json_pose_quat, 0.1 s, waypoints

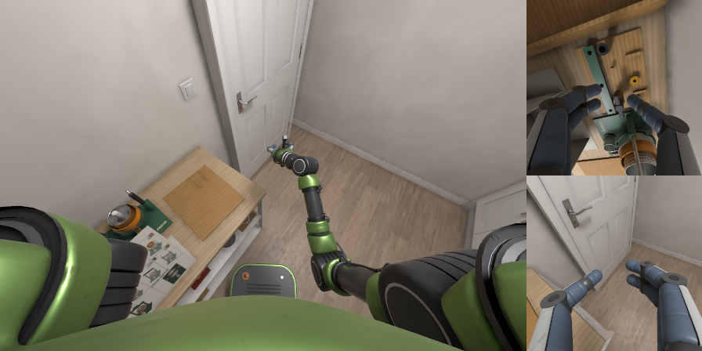R 660 -56 298, 87 4 -49, 5 -100 1, 33, tips 0 -26 145, 12 24 147, -12 25 146. L 114 838 183, 0 -1 -100, 83 56 -1, 36, tips 0 27 145, 12 -26 146, -12 -26 147. Base. Head 2 58. Camera 101 5 929, 53 2 -85, 3 -100 0
{"right": {"position": [0.660, -0.056, 0.298], "rotation": [0.007, -0.863, -0.023, -0.505], "gripper": 0.033, "thumb": [0.000, -0.026, 0.145], "index": [0.012, 0.024, 0.147], "middle": [-0.012, 0.025, 0.146]}, "left": {"position": [0.114, 0.838, 0.183], "rotation": [0.002, 0.468, 0.884, -0.007], "gripper": 0.036, "thumb": [0.000, 0.027, 0.145], "index": [0.012, -0.026, 0.146], "middle": [-0.012, -0.026, 0.147]}, "base": [0.000, 0.000, 0.000], "head": [0.034, 1.013]}

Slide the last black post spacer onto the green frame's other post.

{"right": {"gripper": 0.032, "index": [0.012, 0.025, 0.146]}, "left": {"position": [0.069, 0.872, 0.154], "rotation": [-0.001, 0.476, 0.879, -0.007], "gripper": 0.035}, "base": [0.000, 0.000, -0.001]}
